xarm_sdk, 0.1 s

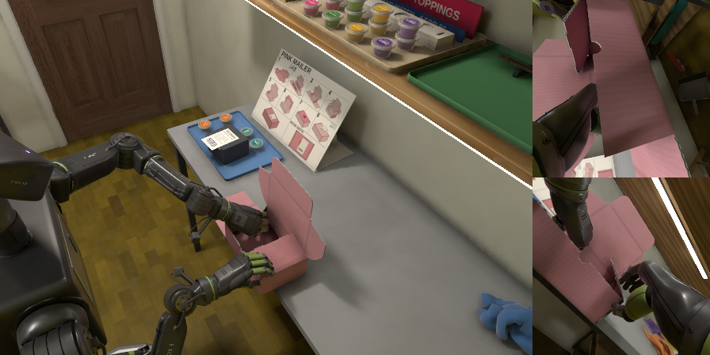R 475 -109 878, 72 -16 -67, 69 21 69, 38, tips 14 23 124, 19 79 125, 4 72 125, -12 72 122, -28 74 109. L 572 70 821, 63 26 -73, -39 92 0, 0, tips 11 -38 124, 19 -51 125, 3 -50 124, -13 -49 122, -29 -49 109. Base. Camera 188 -631 1775, 37 63 -68, 87 -50 0
right.set_servo_cartesian([474.8, -108.6, 877.5, 134.3, 15.2, 92.0])
right.set_gripper_position(334)
right.move_thumb(14.3, 22.9, 123.7)
right.move_index(19.5, 78.7, 125.1)
right.move_middle(4.1, 72.5, 124.6)
right.move_ring(-12.5, 71.9, 121.5)
right.move_little(-27.9, 74.5, 109.4)
left.set_servo_cartesian([571.6, 70.4, 821.2, -179.9, 43.1, -157.0])
left.set_gripper_position(0)
left.move_thumb(11.3, -38.3, 123.6)
left.move_index(19.5, -50.7, 125.3)
left.move_middle(3.4, -50.2, 124.5)
left.move_ring(-13.2, -48.9, 121.8)
left.move_little(-28.7, -48.7, 109.1)
base.move(0.0, 0.0, 0.0)

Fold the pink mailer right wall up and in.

right.set_servo_cartesian([479.4, -106.4, 873.4, 133.3, 16.4, 93.2])
right.set_gripper_position(351)
right.move_thumb(15.2, 21.2, 123.7)
right.move_index(20.4, 77.7, 125.1)
right.move_middle(4.1, 72.7, 124.4)
right.move_ring(-12.5, 71.8, 121.5)
right.move_little(-27.8, 74.3, 109.4)
left.set_servo_cartesian([569.9, 70.6, 812.8, -180.3, 42.4, -157.3])
left.move_thumb(18.6, -66.7, 110.7)
left.move_index(19.5, -33.9, 117.4)
left.move_middle(4.4, -43.6, 121.3)
left.move_ring(-11.3, -43.5, 119.9)
left.move_little(-28.8, -48.7, 108.7)
